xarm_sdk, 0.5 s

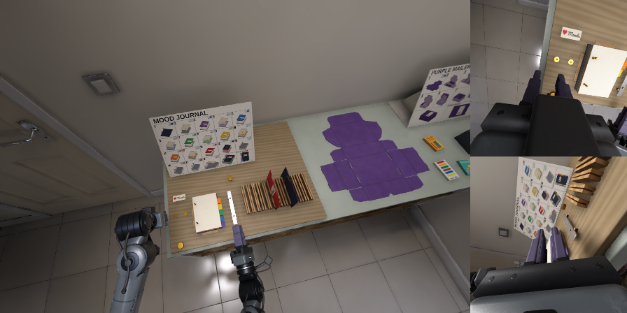R 329 -10 882, 98 21 -1, 9 -43 -90, 13. L 355 279 946, 25 5 -97, 21 -98 0, 30. Base. Head 0 62. Camera 224 0 1689, 47 0 -88, 0 -100 0
right.set_servo_cartesian([328.8, -9.9, 882.2, -90.4, -25.7, -77.6])
right.set_gripper_position(116)
left.set_servo_cartesian([354.6, 278.8, 946.3, 179.8, -14.8, 12.1])
left.set_gripper_position(273)
base.move(0.0, 0.0, 0.0)
head.move(-0.1, 62.1)

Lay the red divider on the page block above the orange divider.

right.set_servo_cartesian([344.3, -67.0, 889.9, -90.1, -46.2, -77.7])
left.set_servo_cartesian([354.6, 278.7, 946.3, 179.8, -14.8, 12.1])
base.move(0.0, 0.1, 0.0)
